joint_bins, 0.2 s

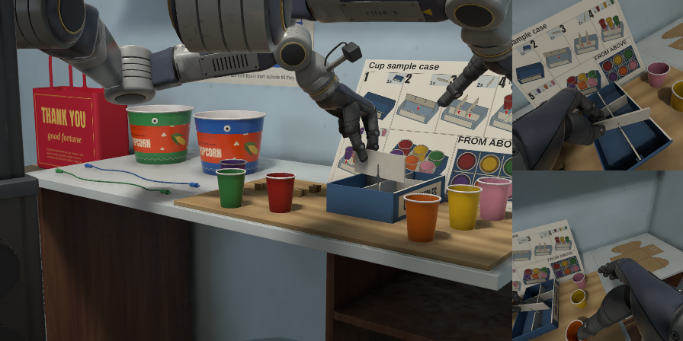R joints -38 94 90 113 -38 -91 -33, 536 -211 231, 31 63 -71, 90 -44 0, 96, tips 15 -12 123, 21 106 124, 4 106 125, -13 107 122, -28 104 102. L joints 30 70 -78 81 47 -63 58, 625 70 108, 3 -28 -96, -100 -4 -2, 0, tips 14 -39 124, 24 -51 126, 6 -55 125, -10 -43 56, -22 -42 51. Torso joints 595. Base. Camera -352 -739 319, 65 74 -19, 75 -66 -1

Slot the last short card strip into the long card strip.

128 128 128 128 128 128 128 255 128 128 128 128 128 128 128 128 128 128 128 128 128 128 128 128 126 127 128 126 130 129 0 128 128 128 128 128 128 128 128 128 128 128 128 128 128 128 128 128 128 128
